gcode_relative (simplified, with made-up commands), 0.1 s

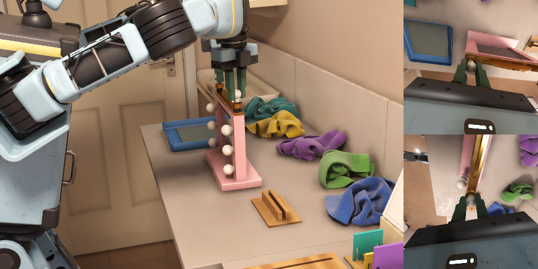R 512 -122 256, 1 -1 -100, 93 37 0, 21. L 522 93 255, 1 0 -100, -10 -99 0, 22. Base. Camera 186 -1295 586, 18 92 -33, 97 -21 -6

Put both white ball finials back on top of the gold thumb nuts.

T1 G91 G1 X0.3 Y0.4 Z-0.9 A0.0 B0.0 C0.0 S0.4
T2 G91 G1 X0.0 Y0.0 Z0.0 A0.0 B0.0 C0.0 S0.0
